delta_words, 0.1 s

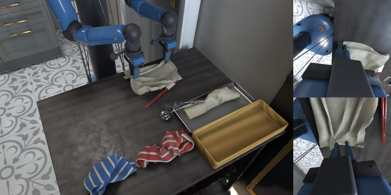R -60 732 776, 0 100 0, 54 0 -84, 19. L 100 771 942, 0 100 0, 43 0 -90, 3. Base. Camera 790, 0 76 65, 100 1 0

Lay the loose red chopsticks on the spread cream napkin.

R right 26 up 2 near 21 ccw 3 open 3 L down 1 tipaway 0 open 2 B500500500
